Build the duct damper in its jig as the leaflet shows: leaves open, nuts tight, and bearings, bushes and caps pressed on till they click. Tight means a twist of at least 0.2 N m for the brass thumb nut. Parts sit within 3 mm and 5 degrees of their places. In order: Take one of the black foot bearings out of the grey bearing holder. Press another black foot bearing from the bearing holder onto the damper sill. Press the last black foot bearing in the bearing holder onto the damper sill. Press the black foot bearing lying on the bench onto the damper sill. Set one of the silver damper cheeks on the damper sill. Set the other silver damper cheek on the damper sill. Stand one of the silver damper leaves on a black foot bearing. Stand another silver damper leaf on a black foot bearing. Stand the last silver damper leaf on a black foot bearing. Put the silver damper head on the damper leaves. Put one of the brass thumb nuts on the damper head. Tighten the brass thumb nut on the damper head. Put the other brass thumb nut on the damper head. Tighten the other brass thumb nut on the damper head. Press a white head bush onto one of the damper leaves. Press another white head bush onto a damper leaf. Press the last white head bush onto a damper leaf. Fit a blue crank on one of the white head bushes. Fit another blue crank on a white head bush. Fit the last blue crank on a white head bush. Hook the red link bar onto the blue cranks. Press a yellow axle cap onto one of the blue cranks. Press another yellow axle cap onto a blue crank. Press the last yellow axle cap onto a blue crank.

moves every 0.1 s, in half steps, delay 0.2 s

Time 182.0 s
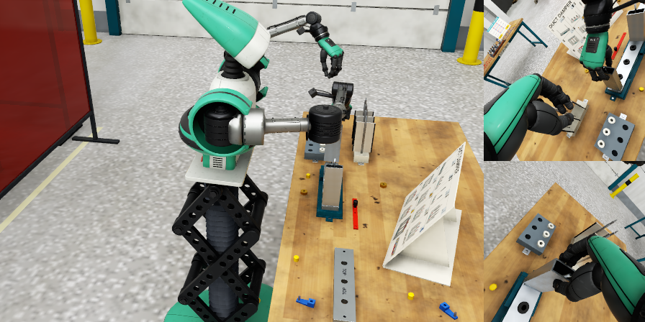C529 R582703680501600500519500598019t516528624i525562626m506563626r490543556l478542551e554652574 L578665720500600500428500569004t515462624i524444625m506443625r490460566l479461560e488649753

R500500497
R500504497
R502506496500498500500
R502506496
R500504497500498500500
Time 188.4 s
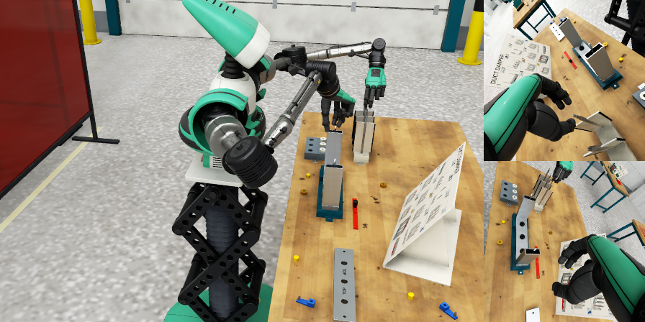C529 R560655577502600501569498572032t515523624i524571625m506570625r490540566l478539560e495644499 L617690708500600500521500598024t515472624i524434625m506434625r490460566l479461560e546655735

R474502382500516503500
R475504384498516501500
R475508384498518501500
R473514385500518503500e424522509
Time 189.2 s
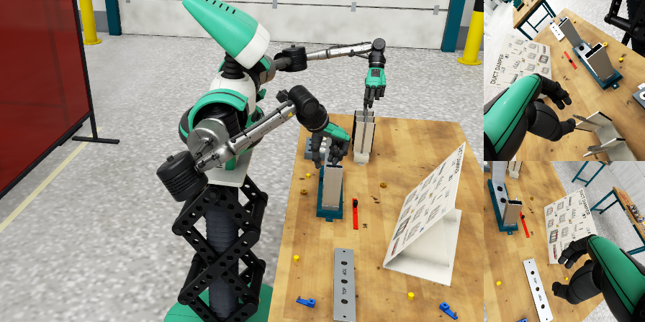C529 R549660523501600501586499551032t515523624i524571625m506570625r490540566l478539560e457652501 L617690708500600500521500598024t515472624i524434625m506434625r490460566l479461560e546655735

R481522424498512501500
R489516448500508500500
R494508469500504500500
R498502487
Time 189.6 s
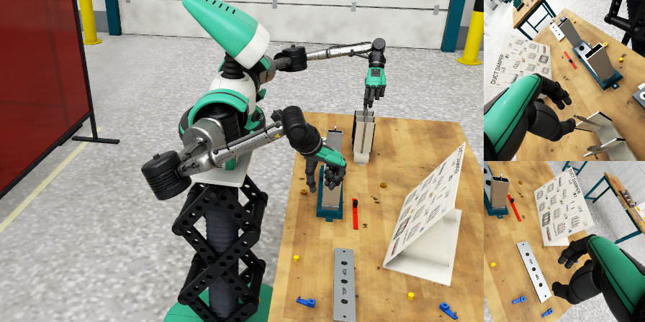C529 R545664510501600501589499545032t515523624i524571625m506570625r490540566l478539560e450653504 L617690708500600500521500598024t515472624i524434625m506434625r490460566l479461560e546655735

R499500496
R500500500
hold
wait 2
L500504500500498500500
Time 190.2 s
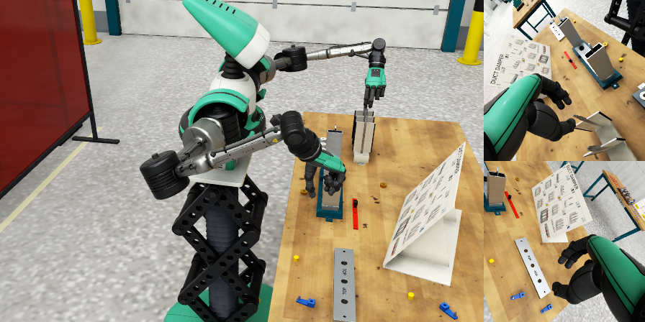C529 R545665508501600500590499544032t515523624i524571625m506570625r490540566l478539560e450653504 L617690708500600500521500598024t515472624i524434625m506434625r490460566l479461560e546655735

L501512502500494500500
L501526502499494498500e489500508
Re502504499 L500538503499494498500
L500548503
L500556500
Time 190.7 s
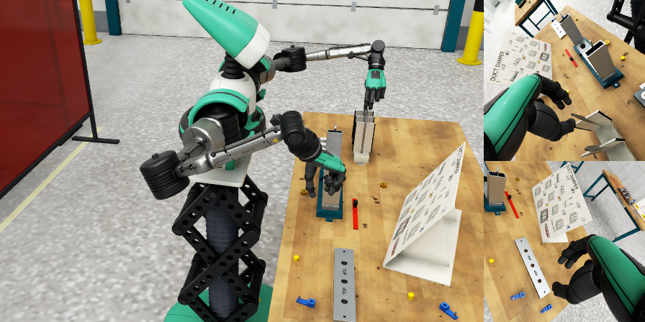C529 R545665508501600500590499544032t515523624i524571625m506570625r490540566l478539560e450654504 L618694708501600500518500598024t515472624i524434625m506434625r490460566l479461560e544656737

L500556500
L500552500
L500544500
L500536500
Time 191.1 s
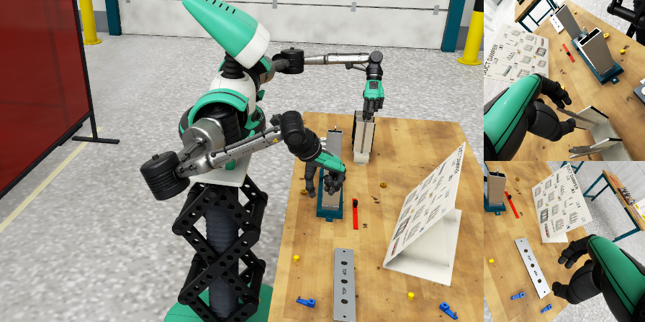C529 R545665508501600500590499544032t515523624i524571625m506570625r490540566l478539560e450654504 L618705708501600500516500599024t515472624i524434625m506434625r490460566l479461560e543659737

L500524500
L500512500
L500504500
hold
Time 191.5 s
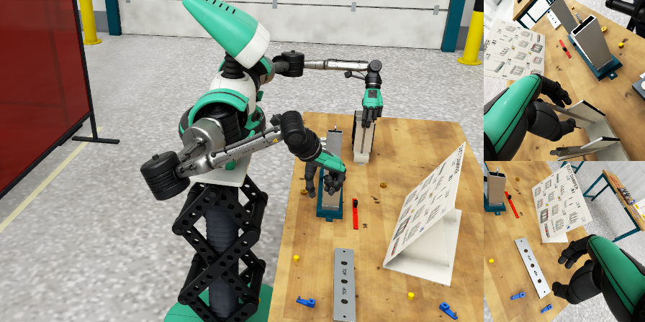C529 R545665508501600500590499544032t515523624i524571625m506570625r490540566l478539560e450654504 L618712708501600500517500599024t515472624i524434625m506434625r490460566l479461560e543661737

Lt500498500i500503500m500503500
Lt500495500i500505500m500505500
Li500505500m500505500
Lt500496500i500505500m500505500
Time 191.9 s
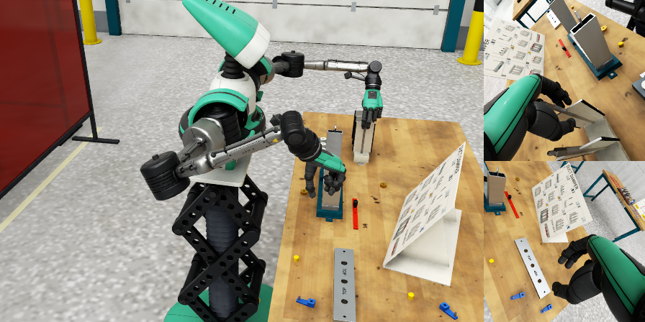C529 R545665508501600500590499544032t515523624i524571625m506570625r490540566l478539560e450654504 L618713708501600500517500599019t515470624i524436625m506437625r490460566l479461560e543661737

Lt500496500i500505500m500505500
Li500505500m500505500
Lt499496500i500505500m500505500
Lt499496500i500506500m500505500
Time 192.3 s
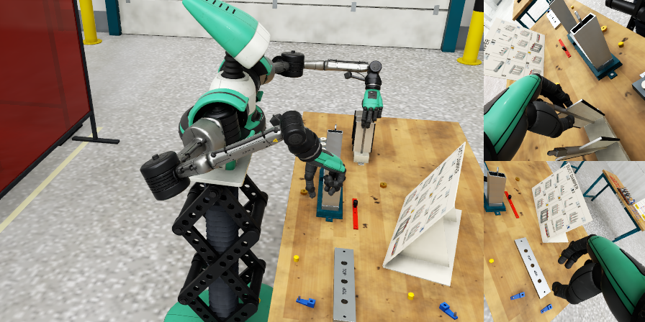C529 R545665508501600500590499544032t515523624i524571625m506570625r490540566l478539560e450654504 L618713708501600500517500599008t516465624i524443626m506443626r490460566l479461560e543661737

Lt500496500i500506500m500505500
Lt501497499i499501499m500502499
Lt501491497i498502498m500503498r500500497l500500498
hold
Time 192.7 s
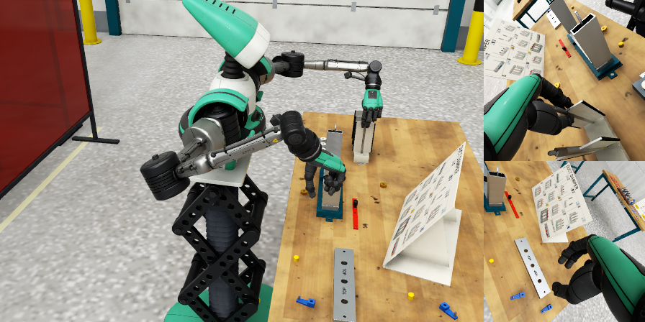C529 R545665508501600500590499544032t515523624i524571625m506570625r490540566l478539560e450654504 L618712708501600500516500599003t515465625i524447626m506446626r490460566l479461560e543661737

Lt501490497i499505498m499505497r500500497l501500497
Lm499505498r500500497
Lr500500497l501499498
Lr500500497l500500498
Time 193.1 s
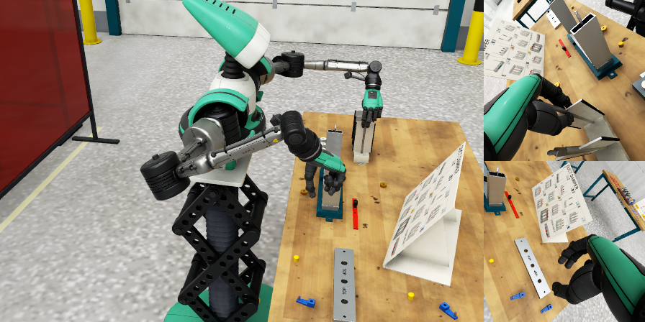C529 R545665508501600500590499544032t515523624i524571625m506570625r490540566l478539560e450654504 L618713709501600500516500599002t515463624i523446625m506446625r490460562l479461556e543661737

hold
Lr500499497l500500498
hold
hold
Lr500499499l500499499
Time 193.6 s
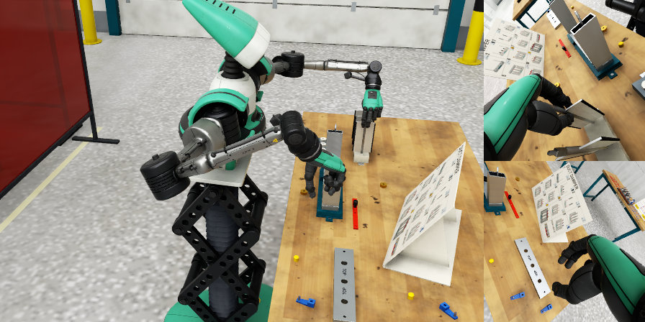C529 R545665508501600500590499544032t515523624i524571625m506570625r490540566l478539560e450654504 L618713708501600500516500599002t515463624i524446625m506446626r490459558l479460553e543661737

hold
hold
Lt500491498r499499499l500499499
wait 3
L500492500
L500484500
L500470500
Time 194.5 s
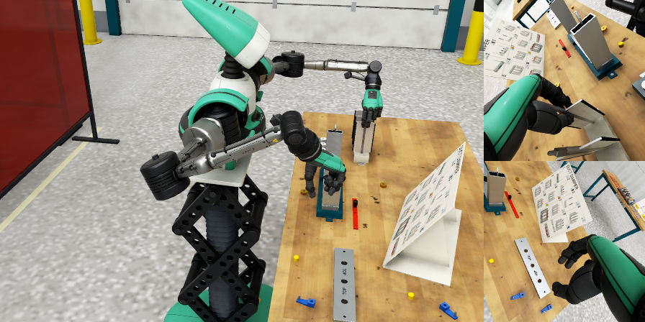C529 R545665508501600500590499544032t515523624i524571625m506570625r490540566l478539560e450654504 L618712708501600500517500599002t515463625i524446625m506446626r489458557l478458552e543661737

L499456498
L496438495
L493426490
L486420478e495476506
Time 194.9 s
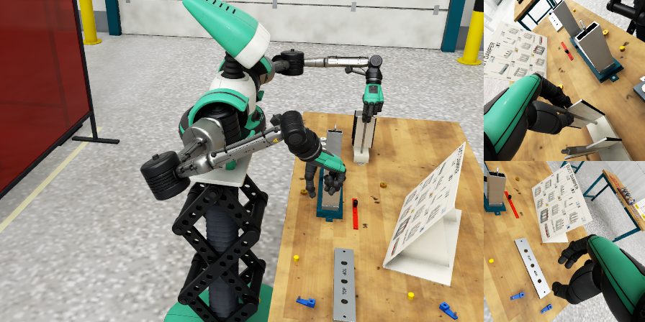C529 R545665508501600500590499544032t515523624i524571625m506570625r490540566l478539560e450654504 L617701708501600500516500599002t515463625i524446625m506446626r489458557l478458552e543659737

L479416468e492472509
L472414456
L463412445
L460410440
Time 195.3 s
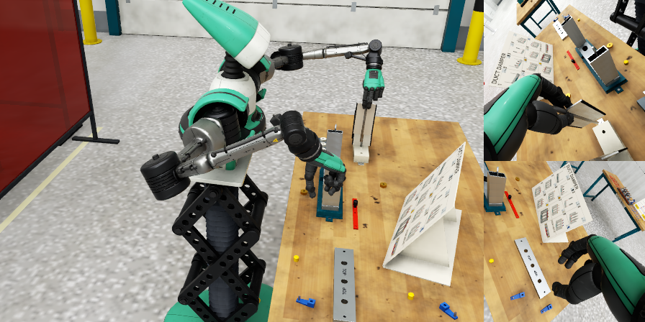C529 R545665508501600500590499544032t515523624i524571625m506570625r490540566l478539560e450654504 L613686702501600500516500599002t515463625i524446625m506446626r489458557l478458552e541654739

L460410437
L459416436500502503500
L457428432t500491497i500504499m500506497r500499500
L455448426e505482496
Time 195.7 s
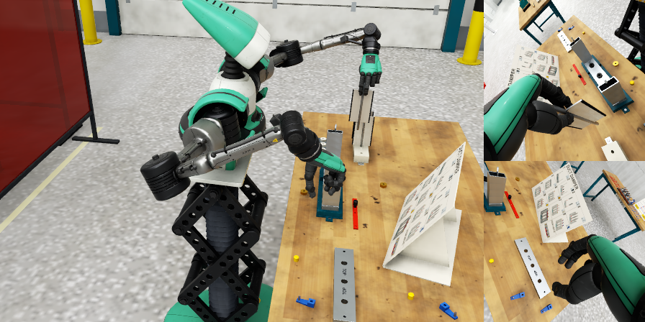C529 R545665508501600500590499544032t515523624i524571625m506570625r490540566l478539560e450654504 L605667688501600500517500599002t515463625i524446625m506446626r489458557l478458552e541650739

L451470422
L449500423500502500500
L449530423
L452556426
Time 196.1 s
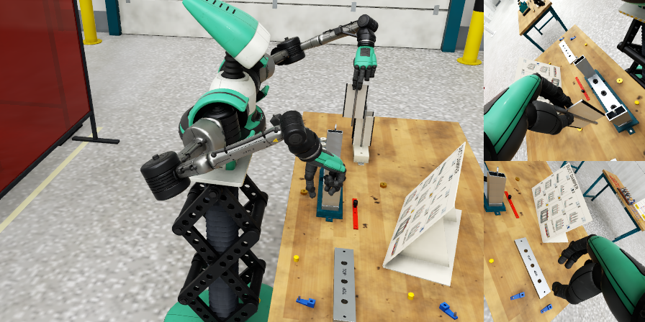C529 R545665508501600500590499544032t515523624i524571625m506570625r490540566l478539560e450654504 L593662670501600501518499598002t515463625i525446626m507446626r490457557l478458552e542648738

L455572431
L456582435
L457584437
L461586442498500501500e502516499
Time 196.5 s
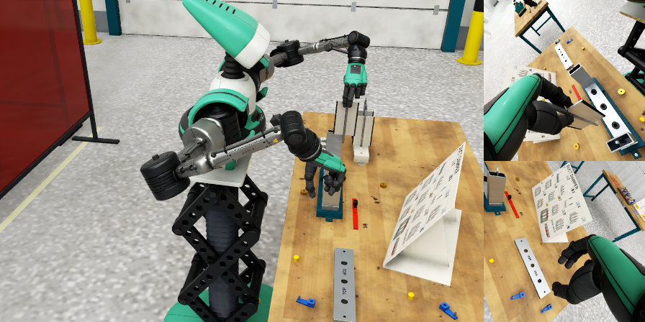C529 R545665508501600500590499544032t515523624i524571625m506570625r490540566l478539560e450654504 L585675657500600501518499598002t515463625i525446626m507446626r490457557l478458552e541652739

L467584450
L476572461
L482558473t501491497
L490540487
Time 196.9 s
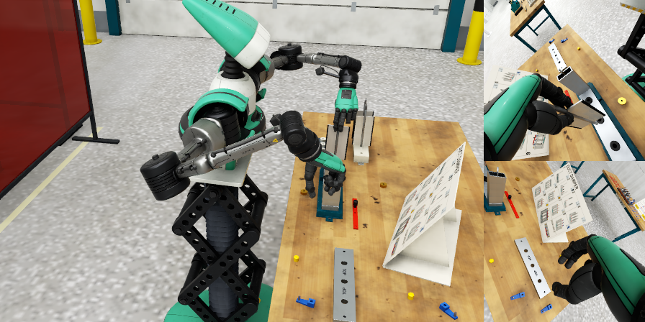C529 R545665508501600500590499544032t515523624i524571625m506570625r490540566l478539560e450654504 L578692645500600501518499598002t515463625i525446626m507446626r490457557l478458552e542656738

L496524495
L500512500
hold
hold
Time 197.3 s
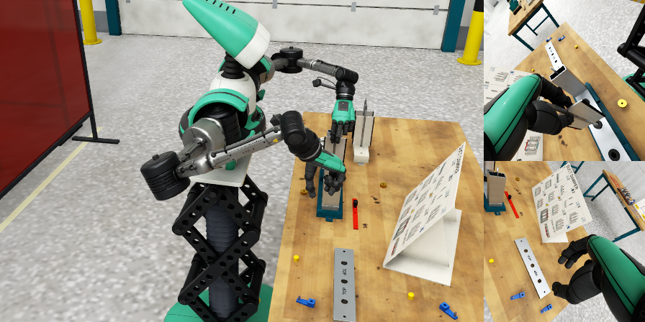C529 R545665508501600500590499544032t515523624i524571625m506570625r490540566l478539560e450654504 L577698644500600500518500598002t515463625i525446626m507446626r490457557l478458552e542658738

hold
hold
L502500499
L500504497
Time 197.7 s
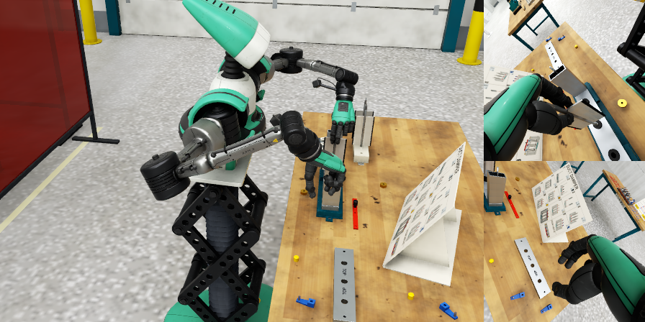C529 R545665508501600500590499544032t515523624i524571625m506570625r490540566l478539560e450654504 L577698644500600500518500598002t515463625i525446626m507446626r490457557l478458552e542658738

L502508496
L502508496500498500500
L503506498
L502504499
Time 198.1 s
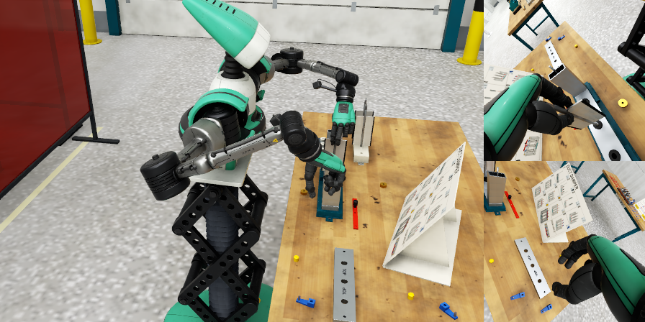C529 R545665508501600500590499544032t515523624i524571625m506570625r490540566l478539560e450654504 L577700643500600500518500598002t515463625i525446626m507446626r490457557l478458552e543658737

L500504500
L498504501
L498506501
L500506500
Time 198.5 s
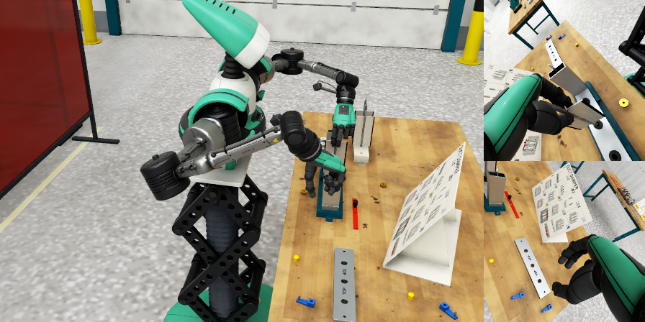C529 R545665508501600500590499544032t515523624i524571625m506570625r490540566l478539560e450654504 L578701643500600500517500598002t515463625i525446626m507446626r490457557l478458552e543659737

L500508500
L498508501
L498510501
L498510501t502490497
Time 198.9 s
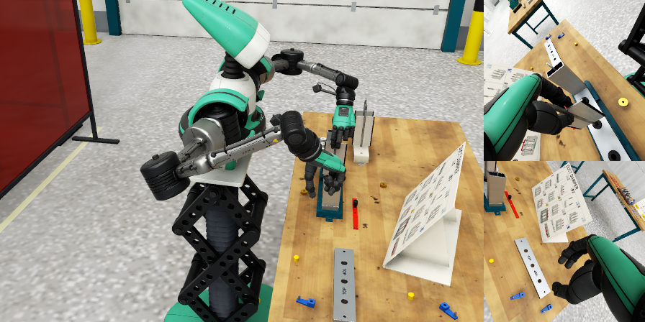C529 R545665508501600500590499544032t515523624i524571625m506570625r490540566l478539560e450654504 L577703643500600500517500598002t515463625i525446626m507446626r490457557l478458552e542659738

L500508503
L500508503
L498510501
L498510501
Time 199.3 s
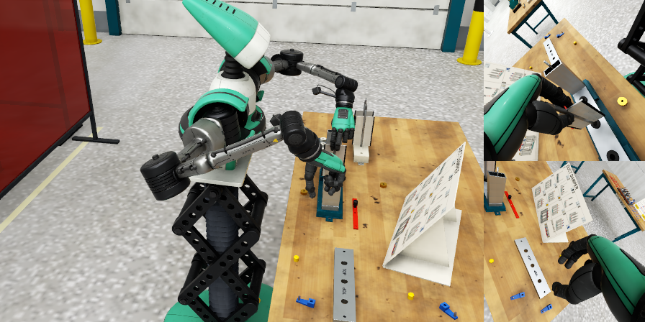C529 R545665508501600500590499544032t515523624i524571625m506570625r490540566l478539560e450654504 L577705643500600500517500598002t516463625i525446626m507446626r490457557l478458552e542660738

L498510501
L498508501
L498508501
L498506501
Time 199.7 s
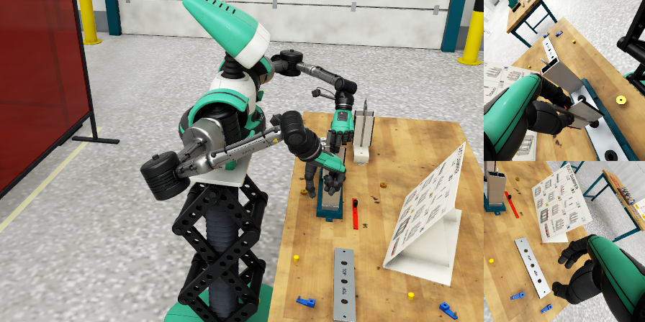C529 R545665508501600500590499544032t515523624i524571625m506570625r490540566l478539560e450654504 L577707643500600500517500598002t516463625i525446626m507446626r490457557l478458552e542660738

L500504500
hold
hold
hold
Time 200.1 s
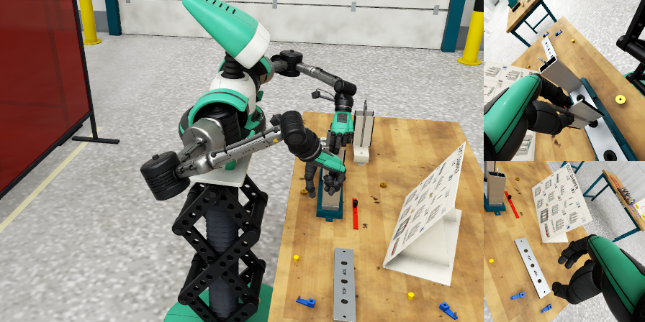C529 R545665508501600500590499544032t515523624i524571625m506570625r490540566l478539560e450654504 L577709644500600500517500598002t516463625i525446626m507446626r490457557l478458552e542661738

L498500501t500495499i499502500m500503499
Lt500499500i500501500m500501500
Lt500501500i500499500m500499500
L500498500t500501500i500498500m500498500
Lt500502499i500497499m500497499
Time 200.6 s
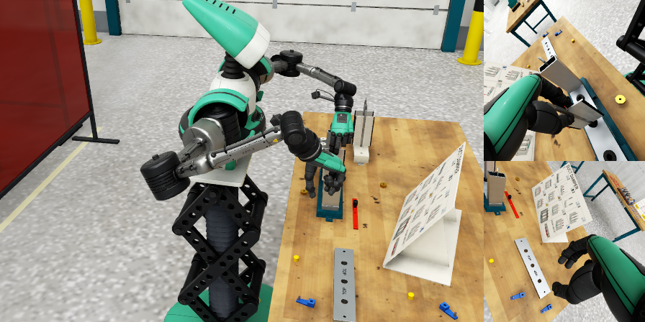C529 R545665508501600500590499544032t515523624i524571625m506570625r490540566l478539560e450654504 L577709644500600500517500598004t516464625i525446626m507446626r490457557l478458552e541661738

Lt500503500i500497500m500497500
Lt500508500i500491500m500491500r500500502l500501501
Lt500505500r500502506l501502505
Li499495499r500501504l500501503
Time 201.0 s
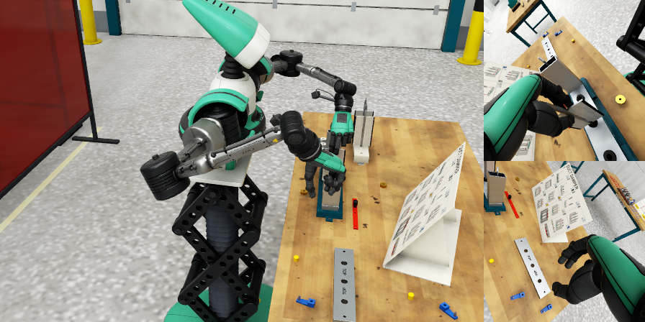C529 R545665508501600500590499544032t515523624i524571625m506570625r490540566l478539560e450654504 L577709644500600500517500598010t516467625i525442626m507442626r490457557l478458552e541661738

Lt499500500l500500502
Lr500500502l501501503
hold
Lr500500502l501501503
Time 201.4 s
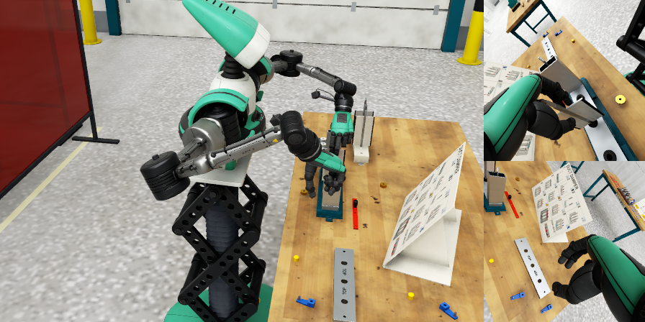C529 R545665508501600500590499544032t515523624i524571625m506570625r490540566l478539560e450654504 L577709644500600500517500598021t515471625i524435625m507435626r490458562l478460556e541661738

Lr500500502
hold
Ll500500501
Lr500501501
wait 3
L500492500
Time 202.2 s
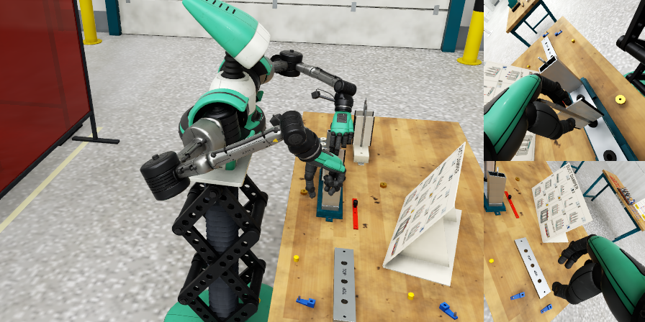C529 R545665508501600500590499544032t515523624i524571625m506570625r490540566l478539560e450654504 L577709644500600500517500598021t515471625i524435625m507435626r490459566l478461560e541661738

L500484500
L500470500
L500458500
L501444502e503478500
L501434502
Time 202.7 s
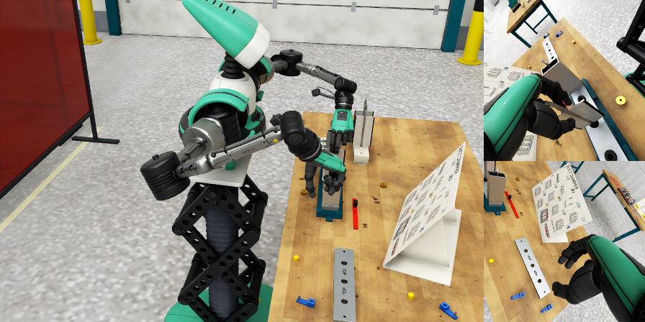C529 R545665508501600500590499544032t515523624i524571625m506570625r490540566l478539560e450654504 L577704644500600500517500598021t515471625i524435625m507435626r490459566l478461560e542659738

L501430502
L504432505t500502499i500498500m500498499
L512442519
L520454537t500501500
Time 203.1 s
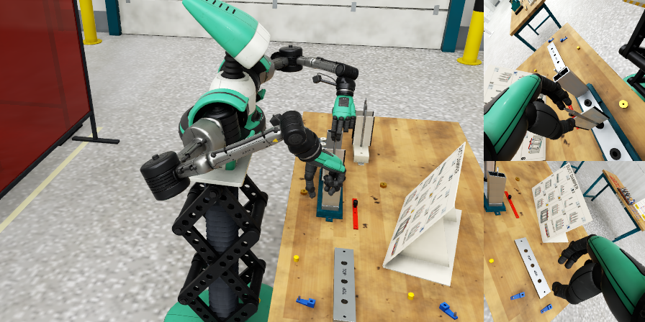C529 R545665508501600500590499544032t515523624i524571625m506570625r490540566l478539560e450654504 L577690644500600500517500598021t515471625i524435625m507435626r490459566l478461560e543655738

L533470558
L541484574
L549496588
L553502598
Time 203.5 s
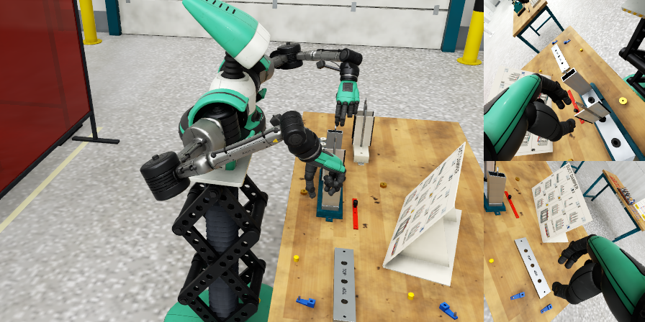C529 R545665508501600501590499544032t515523624i524571625m506570625r490540566l478539560e450654504 L582682653500600500517500599024t515473624i524433625m507433625r490459566l478461560e539654740

L555504599500498500500e478494514
L555504599
L556504601
L555506599
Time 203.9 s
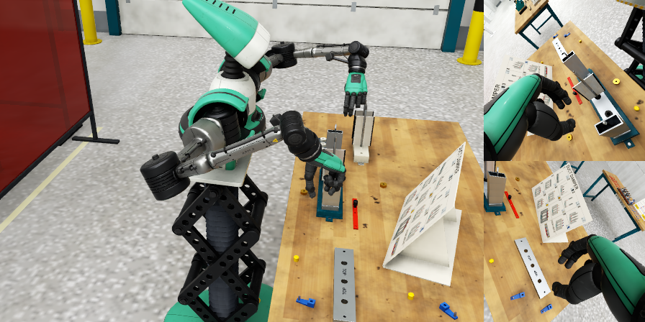C529 R545665508501600500590499544032t515523624i524571625m506570625r490540566l478539560e450654504 L593682674500600499516501599024t515472625i524433625m507433625r490459566l478461560e534653743

L555504599
L556502598
L556504598
L555506596502498499500e532490479
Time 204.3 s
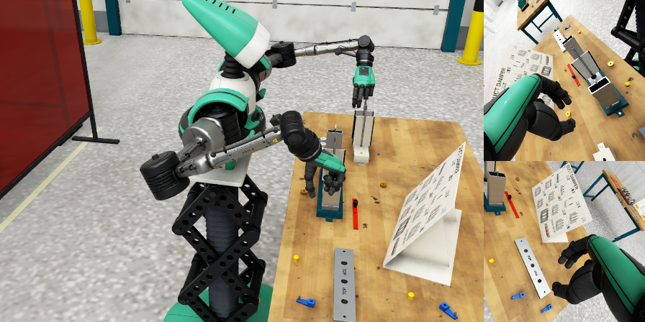C529 R545665508501600500590499544032t515523624i524571625m506570625r490540566l478539560e450654504 L605683696500600499516501599024t515472625i524433625m507433625r490459566l478461560e537654742

L549510588e534494475
L543516578e540496470
L533524558
L524522539
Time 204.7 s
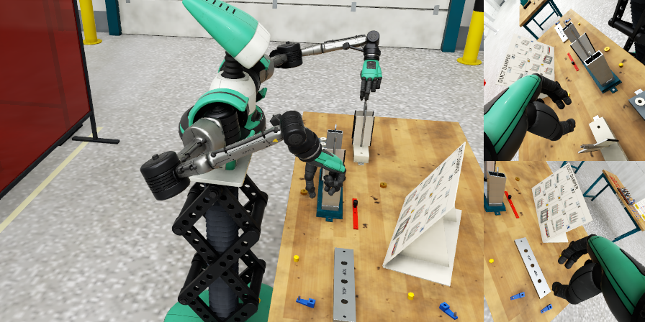C529 R545665508501600500590499544032t515523624i524571625m506570625r490540566l478539560e450654504 L615684716500600498515502599024t515472625i524433625m507433625r490459566l478461560e544653737

L513520520
L505518506
hold
L500502500
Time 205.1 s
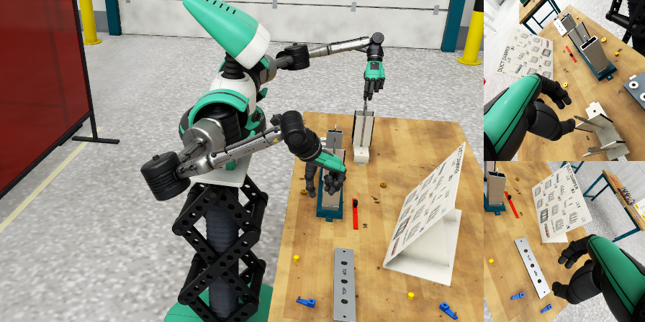C529 R545665508501600500590499544032t515523624i524571625m506570625r490540566l478539560e450654504 L620689723500600499515501599024t515472625i524433625m507433625r490459566l478461560e548653733

hold
hold
L502504499
L502512499
L502526499502498499500
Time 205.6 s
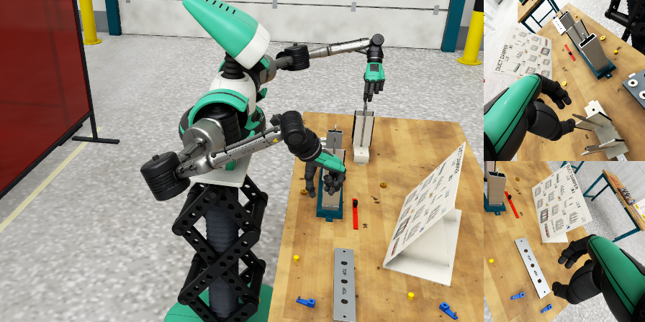C529 R545665508501600500590499544032t515523624i524571625m506570625r490540566l478539560e450654504 L620690723500600500515500599024t515472625i524433625m507433625r490459566l478461560e548653733

L502538499
L500550500
L498554501
L498556501499500498500
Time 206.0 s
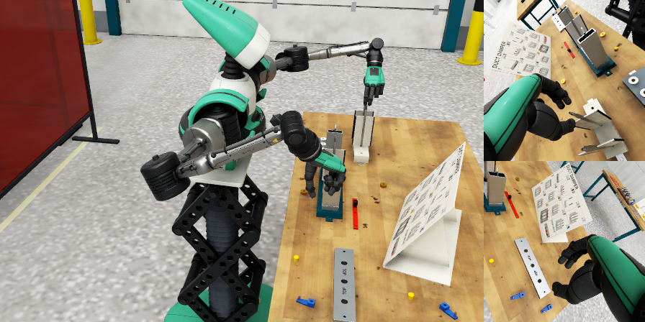C529 R545665508501600500590499544032t515523624i524571625m506570625r490540566l478539560e450654504 L620696723500600500515499599024t515472625i524433625m507433625r490459566l478461560e547656734

L500554500
L500546500
L500536500
L500524500
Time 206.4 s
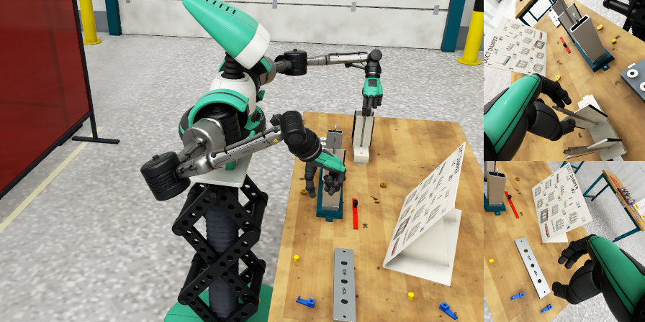C529 R545665508501600500590499544032t515523624i524571625m506570625r490540566l478539560e450654504 L620708723501600500515500599024t515472625i524433625m507433625r490459566l478461560e546660734

L500514500
hold
hold
Lt500496500i500502500m500502500
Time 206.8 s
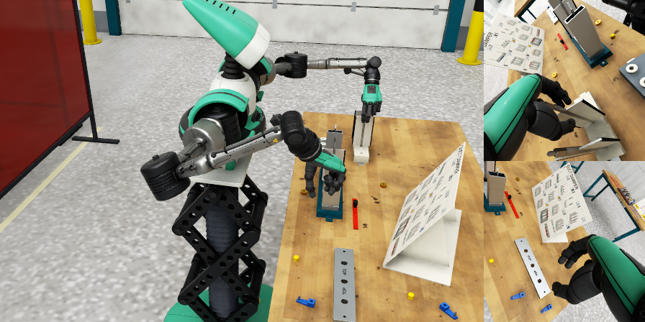C529 R545665508501600500590499544032t515523624i524571625m506570625r490540566l478539560e450654504 L620713723501600500515500599024t515472625i524433625m507433625r490459566l478461560e546662734

Lt500494500i500504500m500504500
Lm500504500
Lt500495500i500504500m500504500
Lt500495500i500504500m500504500
